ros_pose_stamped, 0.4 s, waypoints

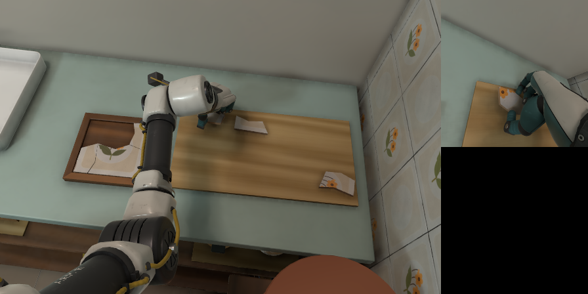R 556 -446 29, -1 0 -100, 80 -60 0, 22, tips 16 21 107, 17 71 107, 6 44 65, -10 42 57, -22 41 52. Base. Camera 10 -359 779, 51 -11 -85, -15 -99 4
pose: {position: {x: 0.5562, y: -0.4460, z: 0.0294}, orientation: {x: 0.893, y: 0.449, z: -0.004, w: 0.000}}
gripper: {position: 0.0220}
thumb: {thumb_x: 0.0160, thumb_y: 0.0206, thumb_z: 0.1070}
index: {index_x: 0.0167, index_y: 0.0715, index_z: 0.1073}
middle: {middle_x: 0.0063, middle_y: 0.0437, middle_z: 0.0646}
ring: {ring_x: -0.0100, ring_y: 0.0416, ring_z: 0.0572}
little: {little_x: -0.0215, little_y: 0.0406, little_z: 0.0521}
base: {forward: 0.0000, left: 0.0000, turn_left: 0.000}

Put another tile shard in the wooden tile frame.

pose: {position: {x: 0.5528, y: -0.4066, z: 0.0515}, orientation: {x: 0.801, y: 0.599, z: -0.012, w: 0.008}}
gripper: {position: 0.0072}
thumb: {thumb_x: 0.0171, thumb_y: 0.0297, thumb_z: 0.1044}
index: {index_x: 0.0179, index_y: 0.0626, index_z: 0.1042}
middle: {middle_x: 0.0063, middle_y: 0.0448, middle_z: 0.0625}
ring: {ring_x: -0.0099, ring_y: 0.0427, ring_z: 0.0558}
little: {little_x: -0.0214, little_y: 0.0413, little_z: 0.0511}
base: {forward: 0.0001, left: -0.0001, turn_left: 0.000}
